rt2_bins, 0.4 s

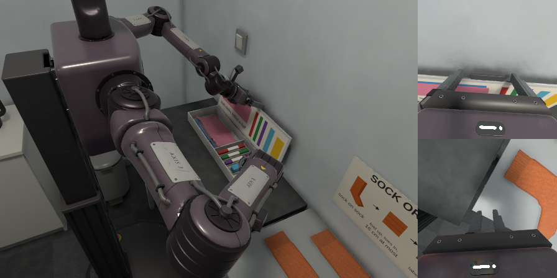R 299 -355 117, 0 0 -100, 57 -82 0, 24. L 614 101 235, 86 0 -50, -1 -100 -1, 110. Base. Camera 7 -695 847, 34 68 -65, 90 -43 3

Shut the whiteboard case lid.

0 128 128 128 128 128 128 199 128 128 128 128 128 128 81 128 128 128
